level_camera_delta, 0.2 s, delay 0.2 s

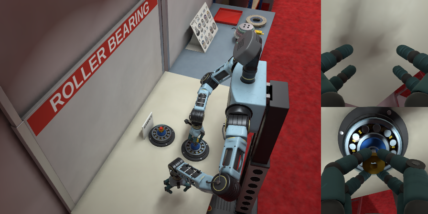R 142 1400 1046, 0 100 1, 70 -1 72, 6, tips 20 -11 129, 19 11 130, -19 11 130, -19 -13 130. L 16 1416 738, 0 100 0, 99 0 12, 59, tips 19 38 120, 19 -38 120, -19 -38 120, -19 38 120. Base. Camera 1499, -4 72 69, 100 5 0

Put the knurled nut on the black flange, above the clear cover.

R500512499500500500494t498510495i500481491m500481491r500520490 L500500500500500500501t500500500i500500500m500500500r500500500 B500500500
